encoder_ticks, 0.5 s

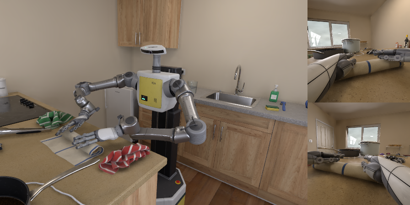R joints 59 55 -61 108 -157 36 -83, 679 -53 912, 31 62 -72, 92 0 39, 38, tips 31 106 99, 29 155 105, 5 166 110, -20 156 105. L joints 48 52 -66 113 0 -38 110, 679 57 912, 30 -62 -73, -92 1 -39, 38, tips 31 -107 99, 29 -155 105, 5 -165 110, -20 -156 105. Torso joints 653. Base. Camera 1168 821 1400, -77 -57 -28, -61 79 4
2717,2679,1358,3279,265,2452,1102,38,31,106,99,29,155,105,5,166,110,-20,156,105,2592,2636,1300,3329,2046,1621,3297,38,31,-107,99,29,-155,105,5,-165,110,-20,-156,105,653,0,0,2048

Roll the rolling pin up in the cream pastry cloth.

2745,2663,1337,3213,292,2413,1085,42,30,103,103,29,154,105,5,166,110,-19,156,105,2611,2618,1302,3273,2073,1653,3284,42,30,-103,103,29,-155,105,5,-166,110,-19,-156,105,653,0,0,2048
